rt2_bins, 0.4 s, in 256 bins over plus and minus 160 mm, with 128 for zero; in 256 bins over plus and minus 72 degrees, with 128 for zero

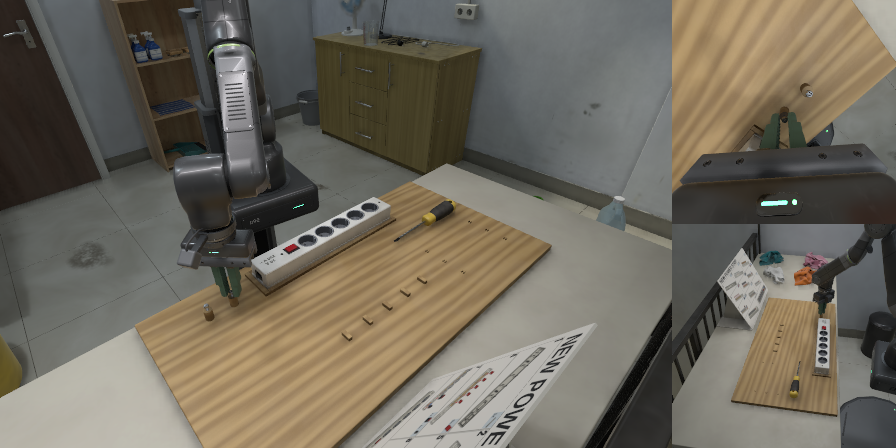R 465 -220 56, 0 0 -100, -58 -82 0, 11. Base. Camera 1012 -306 556, -71 41 -58, 52 86 -3

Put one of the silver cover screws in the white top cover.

0 128 128 136 128 128 128 255 128 128 128
